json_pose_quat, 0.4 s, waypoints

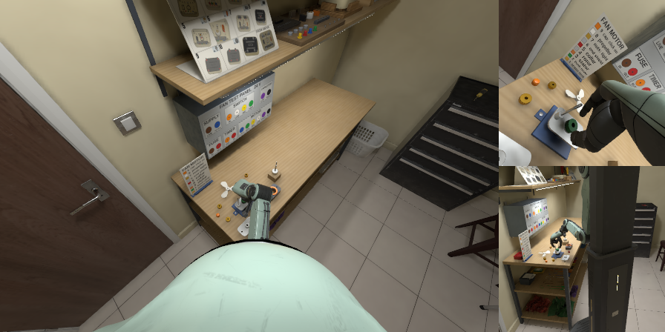R 584 77 94, 18 -10 -98, 61 79 3, 21, tips 19 28 149, 20 84 150, 8 52 90, -13 48 80. Base. Head 5 52. Camera 105 6 978, 61 5 -79, 9 -100 0
{"arm": {"position": [0.584, 0.077, 0.094], "rotation": [0.102, 0.320, 0.942, -0.018], "gripper": 0.021, "thumb": [0.019, 0.028, 0.149], "index": [0.020, 0.084, 0.150], "middle": [0.008, 0.052, 0.090], "ring": [-0.013, 0.048, 0.080]}, "base": [0.000, 0.000, 0.000], "head": [0.087, 0.908]}

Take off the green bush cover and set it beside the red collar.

{"arm": {"position": [0.584, 0.077, 0.073], "rotation": [0.104, 0.320, 0.941, -0.017], "index": [0.019, 0.084, 0.150], "ring": [-0.013, 0.049, 0.079]}, "head": [0.089, 0.908]}
